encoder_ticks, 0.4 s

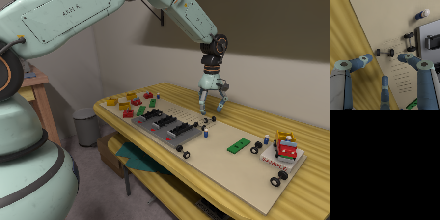R joints 7 49 71 1 53 -139, 603 -81 67, 0 0 -100, -66 75 0, 66, tips 0 -41 146, 36 20 146, -35 20 146. Torso joints 290. Base. Camera -1 -508 384, 59 69 -41, 75 -66 -2
2133,2604,2860,2061,2649,461,66,0,-41,146,36,20,146,-35,20,146,290,0,0,2048

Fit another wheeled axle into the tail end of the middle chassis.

2134,2604,2867,2063,2639,459,66,0,-42,147,36,21,146,-35,20,147,290,0,0,2048
